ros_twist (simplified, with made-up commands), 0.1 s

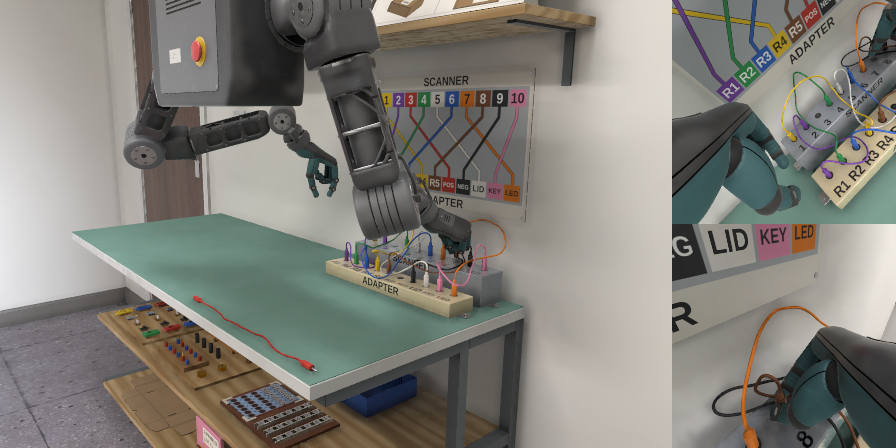R 539 -104 109, 50 27 -82, 48 -88 0, 1, tips 14 34 125, 16 56 126, 6 44 66, -10 42 58. L 378 225 225, 0 0 -100, -97 25 0, 12, tips 15 -28 124, 15 -66 125, 6 -43 74, -10 -40 66. Base. Camera -510 -971 444, 60 77 -20, 79 -61 0

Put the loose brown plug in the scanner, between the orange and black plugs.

right_twist: {linear: {x: 0.005, y: -0.006, z: -0.007}, angular: {x: 0.00, y: 0.00, z: 0.00}}
right_gripper: {position: 0.000}
right_thumb: {thumb_x: 0.000, thumb_y: 0.000, thumb_z: 0.000}
right_index: {index_x: 0.000, index_y: 0.000, index_z: 0.000}
right_middle: {middle_x: 0.000, middle_y: 0.000, middle_z: 0.000}
right_ring: {ring_x: 0.000, ring_y: 0.000, ring_z: 0.000}
left_twist: {linear: {x: 0.000, y: 0.000, z: 0.000}, angular: {x: 0.00, y: 0.00, z: 0.00}}
left_gripper: {position: 0.012}
left_thumb: {thumb_x: 0.000, thumb_y: 0.000, thumb_z: 0.000}
left_index: {index_x: 0.000, index_y: 0.000, index_z: 0.000}
left_middle: {middle_x: 0.000, middle_y: 0.000, middle_z: 0.000}
left_ring: {ring_x: 0.000, ring_y: 0.000, ring_z: 0.000}
cmd_vel: {linear: {x: 0.000, y: 0.000}, angular: {z: 0.00}}
